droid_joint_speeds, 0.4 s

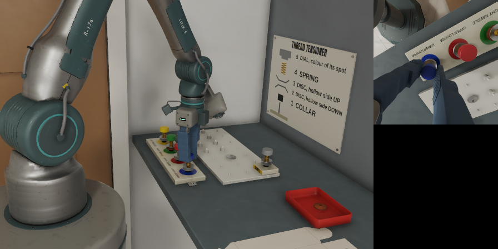R joints 23 24 124 1 32 70, 431 -171 60, 0 1 -100, 100 -7 0, 27. Torso joints 124. Base. Camera -549 -507 517, 89 32 -33, 34 -94 2

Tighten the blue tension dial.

[0.07, 0.00, 0.01, 0.00, 0.00, 2.14, 1.00, 0.000, 0.000, 0.000, 0.000]
